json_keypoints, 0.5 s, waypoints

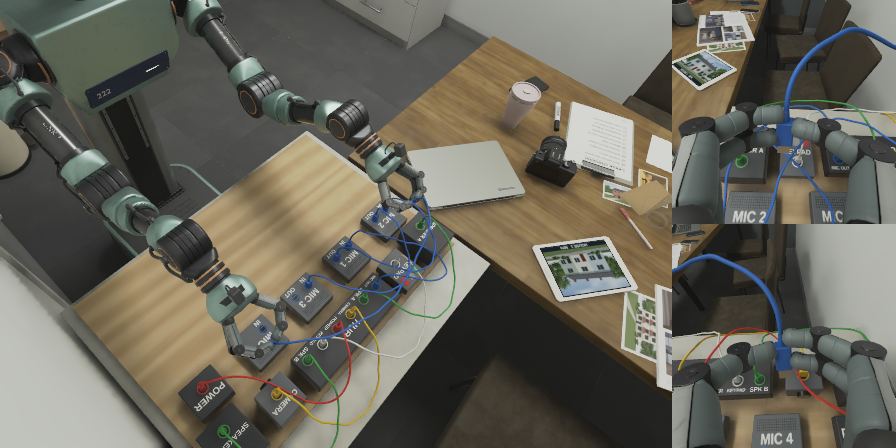R 866 -220 235, 90 0 -44, 0 -100 0, 7, tips 0 -15 130, 12 7 131, -12 12 131. L 865 210 237, 90 0 -43, 0 -100 0, 7, tips 0 15 129, 12 -7 130, -12 -12 130. Base. Camera 1052 -356 1006, -30 44 -84, 74 66 8
{"right": {"points": [758.1, -220.7, 288.1, 865.8, -206.8, 235.4, 865.8, -234.0, 235.3], "thumb": [0.0, -14.8, 129.8], "index": [11.5, 6.9, 131.4], "middle": [-11.5, 12.3, 130.7]}, "left": {"points": [756.9, 210.0, 288.5, 865.1, 196.1, 236.7, 865.1, 223.3, 236.6], "thumb": [0.0, 14.6, 129.1], "index": [11.5, -7.4, 130.1], "middle": [-11.5, -12.0, 130.0]}, "base": [0.0, 0.0, 0.000]}

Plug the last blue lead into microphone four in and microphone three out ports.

{"right": {"points": [729.9, -194.9, 251.2, 841.8, -187.1, 207.4, 841.1, -207.1, 206.6], "thumb": [0.0, -4.5, 124.4], "index": [11.5, -2.0, 126.8], "middle": [-11.5, 4.2, 126.6]}, "left": {"points": [756.7, 210.0, 288.6, 864.9, 199.7, 236.8, 864.9, 219.7, 236.7], "thumb": [0.0, 2.6, 121.9], "index": [11.5, 2.3, 124.9], "middle": [-11.5, -2.5, 125.2]}, "base": [-0.1, 0.2, 0.000]}
